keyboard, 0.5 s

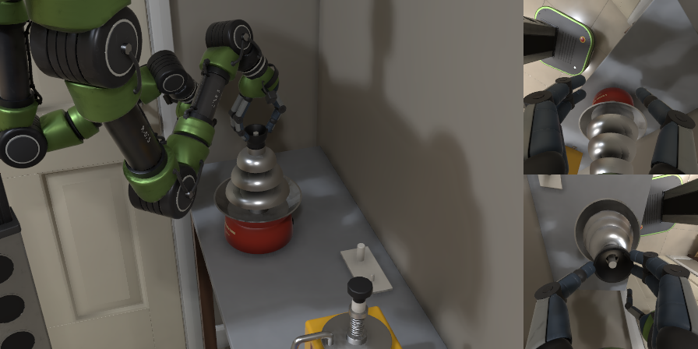R -28 804 1366, -6 100 -3, -90 -6 -43, 45, tips 0 -29 143, 12 33 147, -12 34 146. L -181 909 1463, -1 100 -3, 63 3 77, 71, tips 0 45 145, 12 -43 147, -12 -43 147. Camera 1101, -1 56 83, 100 2 0

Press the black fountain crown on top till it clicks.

R> r20 s1 z10 thumb 0 -40 15 index 0 37 10 middle 0 37 10 L> s1
